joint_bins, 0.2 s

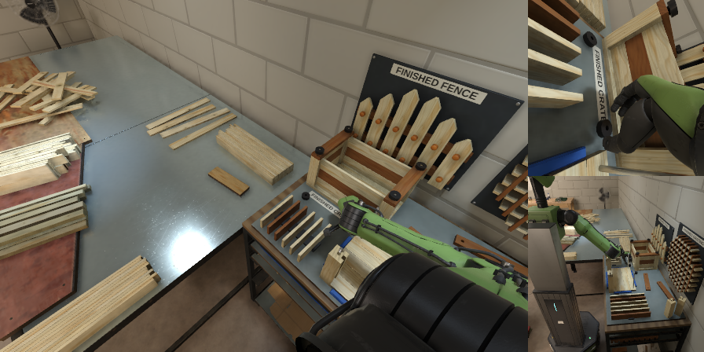R joints -22 50 92 -55 49, 334 -560 897, -19 -38 -91, 86 -52 3, 44, tips 15 17 124, 24 76 125, 6 77 125, -10 40 66. Torso joints 867. Base. Head -35 47. Camera 115 -46 1622, 56 -39 -73, -58 -82 0

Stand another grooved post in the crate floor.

129 126 124 131 126 116 128 128 128 128 128 128 128 128 128 128 128 128 128 128 128 128 128 128
